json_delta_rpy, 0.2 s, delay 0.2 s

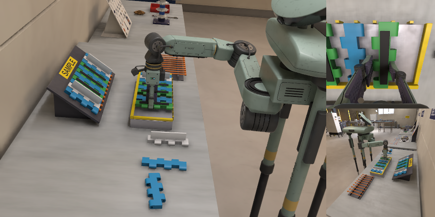R 587 -271 69, 0 0 -100, 0 100 0, 37. Base. Camera 573 1105 769, -2 -88 -47, -100 -1 7

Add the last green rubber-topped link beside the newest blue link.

{"arm": {"position": {"x": 0.7, "y": -14.3, "z": -0.5}, "grip": 0.22}}
